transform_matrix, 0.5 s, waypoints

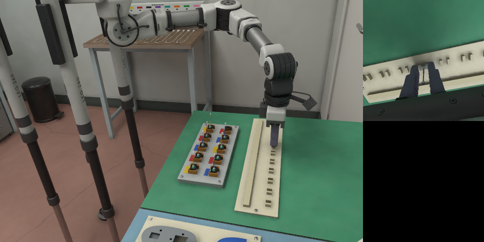R 750 -142 828, 0 1 -100, 0 -100 -1, 18. Base. Camera 752 -934 1346, -29 82 -50, 95 29 -8
matrix: 1.000 -0.001 0.002 0.750 -0.001 -1.000 0.005 -0.142 0.002 -0.005 -1.000 0.828; gripper: 0.018
base: 0.000 0.000 0.000

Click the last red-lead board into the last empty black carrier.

matrix: 1.000 -0.001 0.002 0.749 -0.001 -1.000 0.005 -0.142 0.002 -0.005 -1.000 0.831; gripper: 0.000
